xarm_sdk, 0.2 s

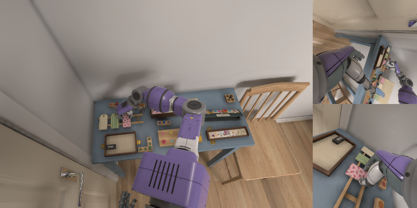R 382 -488 26, -3 6 -100, 91 42 0, 17, tips 15 23 124, 15 67 125, 7 44 69, -10 41 61. L 211 -110 64, 1 -99 14, -58 11 81, 96, tips 15 12 123, 21 -106 124, 4 -106 125, -13 -107 122. Base. Camera 89 -126 979, 14 -46 -88, -96 -29 0
right.set_servo_cartesian([382.4, -488.3, 26.4, -179.7, -3.6, 115.1])
right.set_gripper_position(153)
right.move_thumb(15.3, 23.1, 124.1)
right.move_index(15.4, 67.0, 124.9)
right.move_middle(6.6, 43.9, 68.8)
right.move_ring(-10.2, 41.4, 61.2)
left.set_servo_cartesian([210.9, -110.5, 64.4, 80.0, -34.7, 6.1])
left.set_gripper_position(850)
left.move_thumb(15.0, 12.0, 123.1)
left.move_index(21.1, -105.7, 124.2)
left.move_middle(4.0, -106.2, 125.3)
left.move_ring(-12.5, -106.9, 121.5)
base.move(0.0, 0.0, 0.0)

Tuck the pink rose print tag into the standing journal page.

right.set_servo_cartesian([381.5, -488.6, 24.9, -179.6, -3.7, 115.1])
right.set_gripper_position(23)
right.move_thumb(16.3, 35.1, 121.6)
right.move_index(17.5, 54.4, 121.5)
right.move_middle(6.6, 43.9, 66.4)
right.move_ring(-10.2, 41.7, 59.4)
left.set_servo_cartesian([210.9, -110.8, 64.2, 80.1, -34.7, 6.1])
base.move(-0.1, -0.1, 0.0)
